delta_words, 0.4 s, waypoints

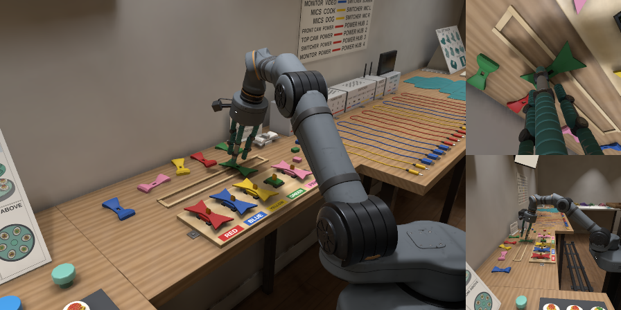R 12 473 1007, -20 96 20, 68 28 -68, 37. Base. Camera 1383, 0 43 91, 100 0 0

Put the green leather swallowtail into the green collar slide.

R right 1 down 22 near 1 tipnear 1 B500500500
